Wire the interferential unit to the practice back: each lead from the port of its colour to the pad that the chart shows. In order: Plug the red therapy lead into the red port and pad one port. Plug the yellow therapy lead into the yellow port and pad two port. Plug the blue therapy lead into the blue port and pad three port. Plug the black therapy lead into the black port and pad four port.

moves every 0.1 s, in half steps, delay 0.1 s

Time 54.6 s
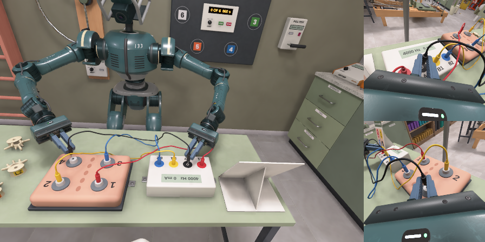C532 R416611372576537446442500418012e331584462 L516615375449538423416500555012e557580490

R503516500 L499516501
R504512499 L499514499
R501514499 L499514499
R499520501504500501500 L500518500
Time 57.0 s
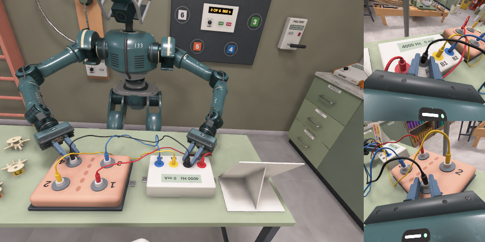C532 R417618372576538446442501419023e332588462 L516621376449538422416500555023e556583490

hold
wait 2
R493498504 L506498506
R485496510 L511496514
R471488522 L522488529
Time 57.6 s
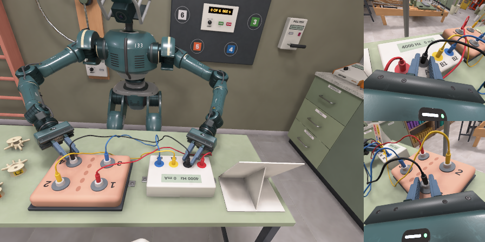C532 R417618372576538447442501419023e332588462 L516621376449538423416500555023e557583490

R459480530 L529480542
R450468535 L535468550
R448458536 L535460553
R452452535 L533454549
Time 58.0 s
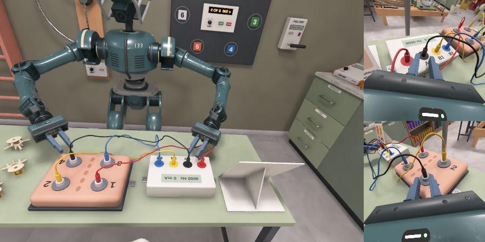C532 R409614378575538446442501419023e324585468 L522617384449538422416500555023e561579499

R461452529 L527452541
R469458520 L520458531
R476466516 L517466522
R485476510 L510476515
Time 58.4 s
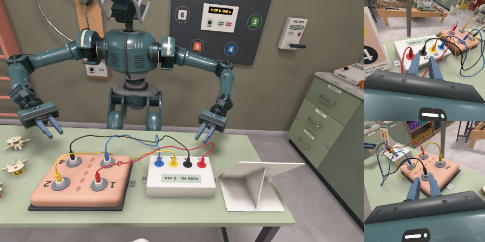C532 R400604384575538446442500419023e316579475 L528607393450538422416500555023e565573509

R492486506 L506486508
L503494503
R500500500
hold
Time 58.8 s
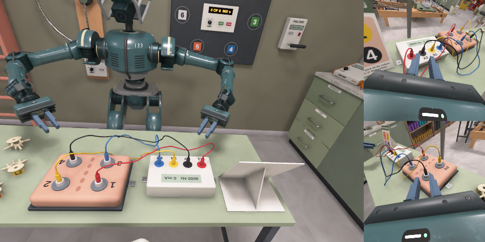C532 R397601385576538446442500419023e314578477 L529604396449538423416500555023e566571511

R500500500
hold
L499500499501500501500
hold
L500500500
hold
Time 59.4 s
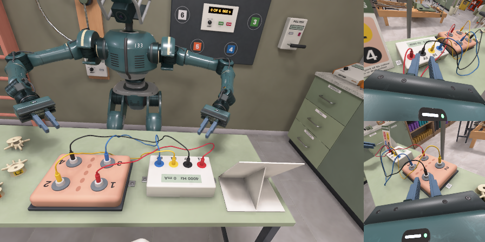C532 R398600385576538446442500418023e314578477 L529603395449538423416499555023e566571511

hold
hold
hold
hold
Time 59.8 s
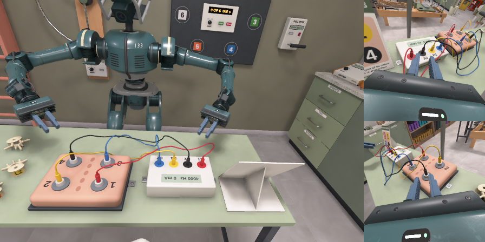C532 R397600385576538446442500418023e314578477 L529604395449538423416499555023e566571511

hold
hold
hold
hold
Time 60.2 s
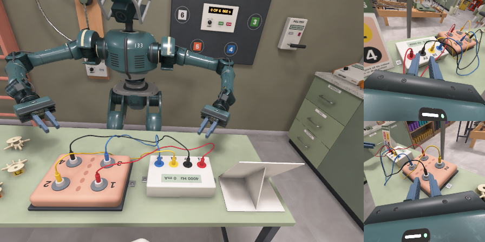C532 R397601385576538446442500418023e314578477 L529604395449538423416499555023e566571511

done
